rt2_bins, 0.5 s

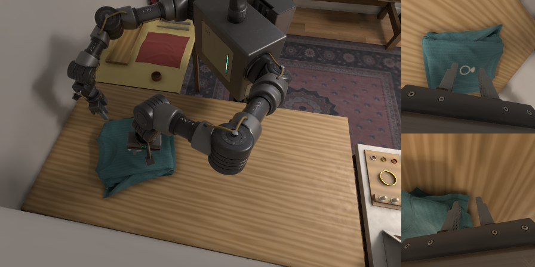R 659 -200 56, 0 12 -99, -38 -92 -11, 32. L 585 175 227, 28 -17 -94, 82 -47 33, 41. Base. Camera 553 583 1016, -22 -40 -89, -85 53 -3

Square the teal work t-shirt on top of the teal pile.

0 129 130 118 133 131 128 181 128 128 128 128 128 128 161 128 128 128
